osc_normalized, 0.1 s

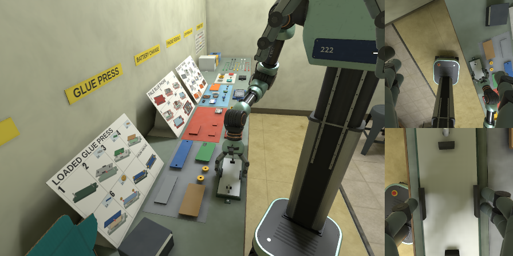R 342 -280 30, 29 13 -95, 42 -91 1, 90, tips 0 -54 146, 12 53 147, -12 53 147. L 622 -15 590, 0 0 -100, 0 -100 0, 126, tips 0 75 145, 12 -74 147, -12 -74 147. Base. Camera 953 44 663, -65 -56 -51, -63 78 -5

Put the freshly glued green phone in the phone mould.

[0.000, 0.000, 0.069, 0.000, 0.000, 0.000, -0.43, 0.000, 0.000, 0.000, 0.000, 0.000, 0.000, 0.000, 0.000, 0.000, 0.000, 0.000, 0.000, 0.000, 0.000, 0.000, -1.00, 0.000, 0.000, 0.000, 0.000, 0.000, 0.000, 0.000, 0.000, 0.000, 0.000, 0.000, 0.000]
